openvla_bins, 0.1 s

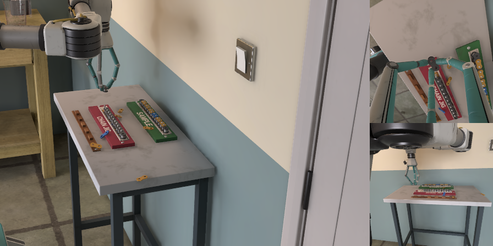R -290 -129 1951, -3 91 41, 85 24 -47, 19, tips 0 -15 199, 16 9 200, -12 8 199. Base. Camera 756, 3 -91 -40

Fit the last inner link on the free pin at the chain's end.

129 136 121 128 132 130 6 128 128 128 128 128 128 127 129 128 128 128 128
